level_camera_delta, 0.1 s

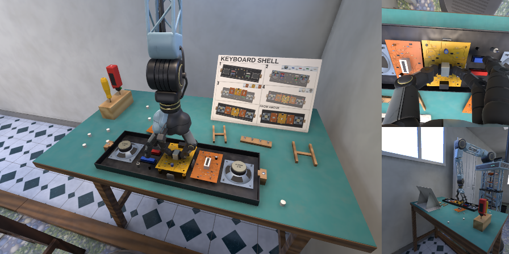R -70 457 472, 0 100 0, -96 0 28, 28, tips 0 -27 175, 30 94 177, 0 24 177, -30 94 176. Base. Camera 523, -2 60 80, 100 4 0

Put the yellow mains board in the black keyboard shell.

R500502501501500500485t500514496i500500500m500479492r500501500 B500500500
